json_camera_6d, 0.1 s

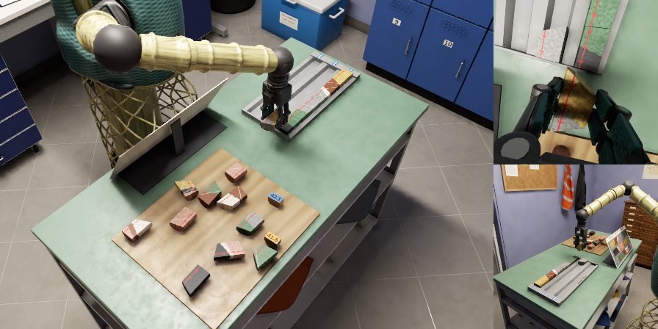R 94 -157 1551, -1 64 77, 74 52 -43, 47. Base. Camera 1210, 0 -64 -77
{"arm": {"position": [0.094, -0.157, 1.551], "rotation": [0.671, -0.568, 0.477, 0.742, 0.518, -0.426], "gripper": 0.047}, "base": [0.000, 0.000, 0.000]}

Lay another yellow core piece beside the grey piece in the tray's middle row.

{"arm": {"position": [0.113, -0.204, 1.595], "rotation": [0.668, -0.574, 0.474, 0.744, 0.518, -0.422], "gripper": 0.039}, "base": [0.000, 0.000, 0.000]}
